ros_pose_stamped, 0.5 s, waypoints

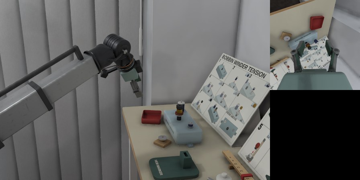R 681 546 205, 31 53 -79, -10 84 53, 66. Base. Camera 694 -557 576, -2 94 -33, 100 2 0
pose: {position: {x: 0.6810, y: 0.5459, z: 0.2051}, orientation: {x: -0.005, y: 0.946, z: 0.281, w: 0.163}}
gripper: {position: 0.0663}
base: {forward: 0.0000, left: 0.0000, turn_left: 0.000}

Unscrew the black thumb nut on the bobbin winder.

pose: {position: {x: 0.7633, y: 0.5511, z: 0.1730}, orientation: {x: 0.521, y: 0.776, z: 0.354, w: -0.010}}
gripper: {position: 0.0572}
